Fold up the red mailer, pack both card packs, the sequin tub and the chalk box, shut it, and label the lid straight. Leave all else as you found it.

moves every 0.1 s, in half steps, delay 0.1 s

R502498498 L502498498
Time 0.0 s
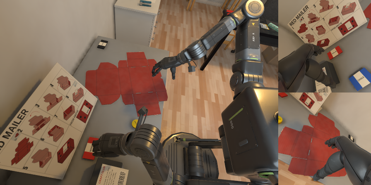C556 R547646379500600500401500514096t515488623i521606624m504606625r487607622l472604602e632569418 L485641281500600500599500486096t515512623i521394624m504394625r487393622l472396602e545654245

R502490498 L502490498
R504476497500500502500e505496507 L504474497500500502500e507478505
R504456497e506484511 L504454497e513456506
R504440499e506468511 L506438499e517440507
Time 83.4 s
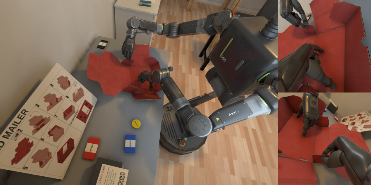C556 R498665428497599489484489402000t512542623i516553625m507544567r490540559l479540553e572635477 L525681392499600502561502421074t514515622i518396624m507456574r490460566l478461559e576635302

R550538508t509526488m500500497l500501498 Lt504487504i497512503
R540548507 Lt505486504i497512502
R528558507m500501498r500501499l500501499
R515556505 Lt506486504i497512502
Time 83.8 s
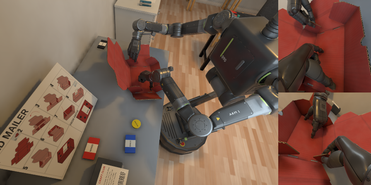C556 R508668430497599489484489402000t512542623i516553625m507544564r490541557l478541551e581637482 L526681392499600501561502421073t514514622i516396624m507456574r490460566l478461559e576635302

R503544504t506526487r499502499
Lt507486504
hold
hold
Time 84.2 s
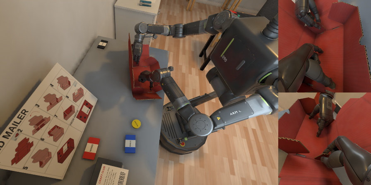C556 R511673431497599489485489402000t513541624i517552625m507545561r490542556l478542551e583638483 L526681392499600500561501421072t513513623i514396624m507456574r490460566l478461559e576635303

Lt507486504i500512503
Lt507486504
Lt507486504
hold
Lt507487504i501512503
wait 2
Lt507487503
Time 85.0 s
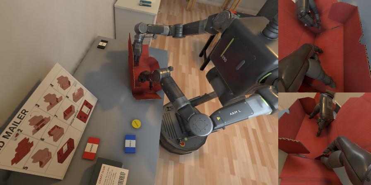C556 R510673431497599489485489402000t513541623i517552625m507545561r490543556l478542551e583638483 L526681392499600500562501421071t515512623i515396624m507456574r490460566l478461559e575634303

hold
L501522494
L501512494
L501504494
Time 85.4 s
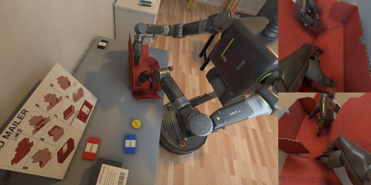C556 R510673431497599489485489402000t513541623i517552625m507545561r490543556l478542551e583638483 L526681392499600500562501421070t516512623i515396624m507456574r490460566l478461559e575634303

L501494494
L501468496502502500500t504492502i501509502
L502440498503508504500t501497501
L500418498503516508500t496507499i500494499
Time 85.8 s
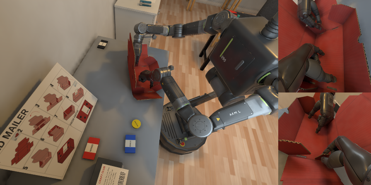C556 R509673431496599489485489402000t512541623i517552625m507545561r490543556l478542551e583638483 L526677391499600500561501421053t522500626i515408627m507456574r490460566l478461559e575634301

L500416498506522509500t494504499i499494499
L501420494506524509500t495496499i499502499
L507428491508526509500t497491499i500509499
L515434479508526509500t499492499i500508499
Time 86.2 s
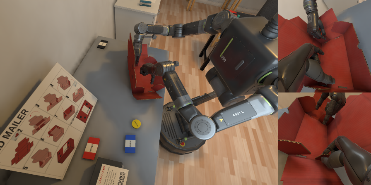C556 R509673431496599489485488402000t512541623i517552625m507545561r490543556l478542551e583638483 L526661391493600504549507413054t516501625i515407626m507456574r490460566l478461559e572628298

L523444468508528511500t499491499i500508499e505474448
L535458453508526509500t500489500i500511500
L545476443506524509500t500488500i500512500
L549496441505518507500t500489500i500512500
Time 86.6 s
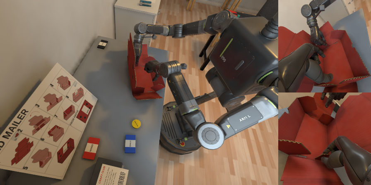C556 R509673431496599489485488402000t512541623i517552625m507545561r490543556l478542551e583638483 L531651385487599511532514406036t515489624i515419625m507456574r490460566l478461559e573623288

L545510443503514504500t500491500i500511500
L531524458t500491500i500505500
L518532475t500499500
L507528491t501492499i501511498m500500499r500500499l501499499
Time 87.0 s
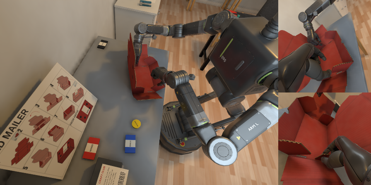C556 R509673430496599489485489402000t512541623i517552625m507545561r490543556l478542551e583638483 L539653375485598514524517404019t515477624i515430625m507456574r490460566l478461559e581624276

L501514496500500500500t500498500i500503500m499500500r500500501l501500500
Lt501493499i501506499r500500499
Lt500500501i500496501r500500501l500500501
L498500500
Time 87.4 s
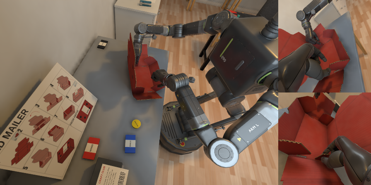C556 R509673431496599489485489402000t512541623i517552625m507545561r490543556l478542551e583638483 L540656374485598514524517404011t516472624i516436625m506456574r490460566l479461559e583626275

Lt499502500
Li499499500
L496502501
L494502501
hold
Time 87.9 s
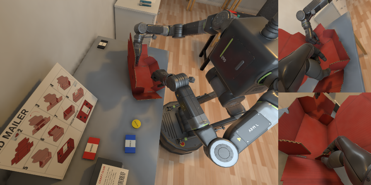C556 R509673431496599489485489402000t512541623i517552625m507545561r490543556l478542551e583638483 L540656375485598513524517404014t515474624i515433625m506456574r490460566l479461560e583626275

hold
hold
L498516500500498500500t500497500i500504500
L498532502500496500500t500496500i500505500
L500546502t500496500i500505500
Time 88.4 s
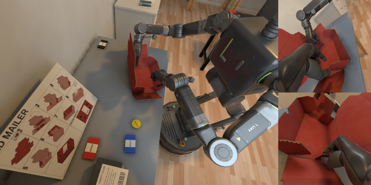C556 R509673431496599489485489402000t512541623i517552625m507545561r490543556l478542551e583638483 L539658375485598513525517405012t515472624i515435626m506456574r490460566l479461560e584627276

L498542502502496500500t500496500
L498528500t500499500i500501500
Lt501495499i501507498m500500499r500500499l500500499
Lt500499500i500501500m501500500l501500500
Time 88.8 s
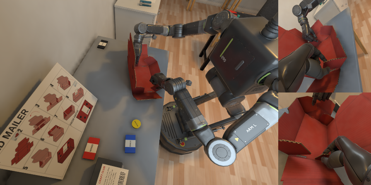C556 R509673431496599489485489402000t512541623i517552625m507545561r490543556l478542551e583638483 L540665375485598514527517405006t515469624i516439625m506456574r490460566l479461560e585630276

Lt500497499i500503499l500500499
Lt501489497i502510497m500500498r500500498l500500498
Lt500498501i500503501m499500500r500500501l500500501
Lt500500502r500500501l500500501
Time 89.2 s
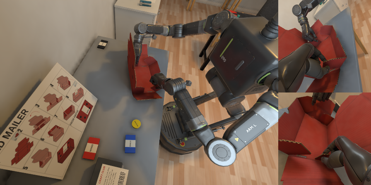C556 R509673431496599489485489402000t512541623i517552625m507545561r490543556l478542551e583638483 L540665375485598514527517405000t515464623i516445624m507456574r490460565l479461559e585630276

Lt500498499i500502499r500500501
Lt502481493i504519492m501500497r500500497l500500498
L494502499499500496500t503471487i506528486l501500497
L471512499501500484500i505525487m500500497r500500497
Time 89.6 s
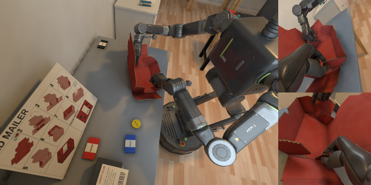C556 R509673431496599489484488402000t512541623i517552625m507545561r490543556l478542551e583638483 L540665375485598514527517405000t516461623i517448624m506456572r490460564l479461558e585630277

L449522497505500471500t503474488m500500497r500500497l501499497
L440532494506500464500i505525486m500500497r500500497
L448540491506500466500m500500497r500500497l500500498
L464552490505500471500m500500497r500500497l500500498
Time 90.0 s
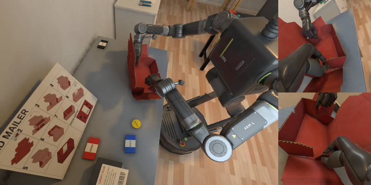C556 R509673430496599489485489402000t512541623i517552625m507545561r489543556l478542551e583638483 L533667375500599516530515406000t515460623i517448625m506456569r490460561l479460555e581629281

L476558490504500475500
L491548493501500482500m500500497r500499498l500499498
hold
L501528494
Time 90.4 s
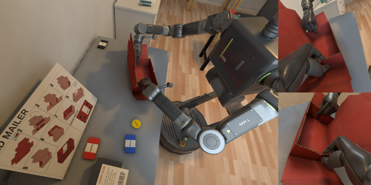C556 R510673431496599489485489402000t512541623i517552625m507545561r489543556l478542551e583639483 L528673374516597520532514406000t514459623i517448625m506456565r490460557l479460552e579631287

Lm500499498r500499499l500499499
hold
R498512500
R498506500 Lr500498500l500499500
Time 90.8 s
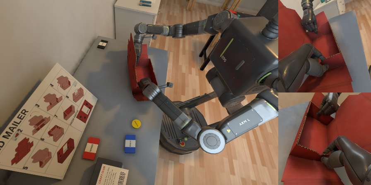C556 R510673431496599489485488402000t512541623i517552625m507545561r489543556l478542551e583639483 L527674375515597519532514406000t514459623i517448625m506455563r490459556l478459551e579631287

R498504500t504514495i503485494
Rt501500500i500499500m500501500
R500504500t500499500i499501500m500501500
Rt500498500i498502500m500500499
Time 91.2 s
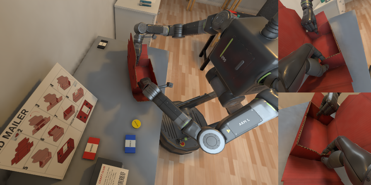C556 R510673431497599489484489402000t511540624i518553626m507546562r489543556l478542551e583638483 L527674375515597519532514406000t514459623i517448625m506455563r490457556l478458550e579631287

Ri499502499m500499500
Rt501498500i499503500
R498504498t502491500i498509500m500498503r500498503l500499503
Rt504488500i499510500m500499507r501497505
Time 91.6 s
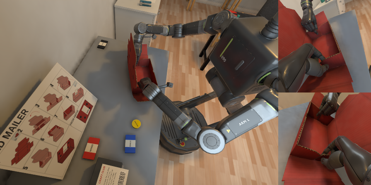C556 R510673431498599489484489402000t511537624i516556625m507545562r489543556l478542551e583638483 L527674375515597519532514406000t514459623i517448625m506455563r490457556l478458550e579631287

Rt503492500i499508500m500499505r500498508l501498506
Rt502497500m499500509r500499505l501499503
Rm499500509l500500503
Rm499501508r500500502l500500502
